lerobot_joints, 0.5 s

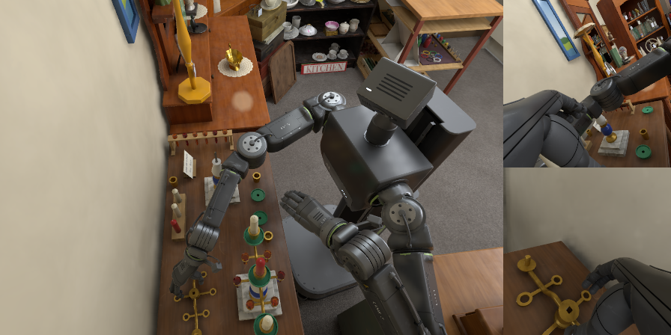R joints 86 -9 -101 43 76 -44 54, 653 150 60, -6 25 -97, 98 21 0, 51, tips 13 8 105, 20 71 105, 5 72 105, -8 33 55, -18 33 50. L joints 57 68 -16 138 120 -64 13, 316 124 333, -2 -48 -88, -45 79 -42, 81, tips 13 10 103, 18 -89 104, 3 -90 105, -11 -90 102, -24 -88 86. Torso joints 602. Base. Camera 534 386 951, -17 -55 -81, -95 30 0
{"right_j1.pos": 86.4, "right_j2.pos": -8.6, "right_j3.pos": -101.3, "right_j4.pos": 43.4, "right_j5.pos": 76.2, "right_j6.pos": -44.1, "right_j7.pos": 54.3, "right_grip.pos": 63, "right_thumb_x.pos": 12.6, "right_thumb_y.pos": 7.7, "right_thumb_z.pos": 104.7, "right_index_x.pos": 19.9, "right_index_y.pos": 71.0, "right_index_z.pos": 105.4, "right_middle_x.pos": 5.1, "right_middle_y.pos": 71.7, "right_middle_z.pos": 105.3, "right_ring_x.pos": -8.1, "right_ring_y.pos": 33.4, "right_ring_z.pos": 55.2, "right_little_x.pos": -17.8, "right_little_y.pos": 32.5, "right_little_z.pos": 49.6, "left_j1.pos": 57.3, "left_j2.pos": 68.2, "left_j3.pos": -15.8, "left_j4.pos": 137.9, "left_j5.pos": 119.5, "left_j6.pos": -63.5, "left_j7.pos": 12.8, "left_grip.pos": 100, "left_thumb_x.pos": 12.7, "left_thumb_y.pos": 10.4, "left_thumb_z.pos": 103.3, "left_index_x.pos": 17.7, "left_index_y.pos": -89.1, "left_index_z.pos": 104.2, "left_middle_x.pos": 3.4, "left_middle_y.pos": -89.6, "left_middle_z.pos": 105.2, "left_ring_x.pos": -10.5, "left_ring_y.pos": -90.1, "left_ring_z.pos": 102.1, "left_little_x.pos": -23.6, "left_little_y.pos": -87.9, "left_little_z.pos": 85.7, "t1.pos": 601.9, "forward.pos": 0.0, "left.pos": 0.0, "turn_left.pos": 0.0}

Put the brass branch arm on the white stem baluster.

{"right_j1.pos": 79.7, "right_j2.pos": -11.3, "right_j3.pos": -94.5, "right_j4.pos": 38.0, "right_j5.pos": 68.2, "right_j6.pos": -43.6, "right_j7.pos": 51.6, "right_grip.pos": 47, "right_thumb_x.pos": 12.7, "right_thumb_y.pos": 14.1, "right_thumb_z.pos": 104.7, "right_index_x.pos": 19.9, "right_index_y.pos": 62.5, "right_index_z.pos": 105.4, "right_middle_x.pos": 5.0, "right_middle_y.pos": 63.2, "right_middle_z.pos": 105.3, "right_ring_x.pos": -8.1, "right_ring_y.pos": 33.4, "right_ring_z.pos": 55.2, "right_little_x.pos": -17.3, "right_little_y.pos": 32.6, "right_little_z.pos": 48.9, "left_j1.pos": 56.4, "left_j2.pos": 68.6, "left_j3.pos": -15.6, "left_j4.pos": 138.2, "left_j5.pos": 119.4, "left_j6.pos": -63.1, "left_j7.pos": 12.4, "left_grip.pos": 100, "left_thumb_x.pos": 12.7, "left_thumb_y.pos": 10.4, "left_thumb_z.pos": 103.3, "left_index_x.pos": 17.7, "left_index_y.pos": -89.1, "left_index_z.pos": 104.2, "left_middle_x.pos": 3.4, "left_middle_y.pos": -89.6, "left_middle_z.pos": 105.2, "left_ring_x.pos": -10.5, "left_ring_y.pos": -90.1, "left_ring_z.pos": 102.1, "left_little_x.pos": -23.6, "left_little_y.pos": -87.9, "left_little_z.pos": 85.7, "t1.pos": 604.7, "forward.pos": 0.0, "left.pos": 0.1, "turn_left.pos": 0.0}
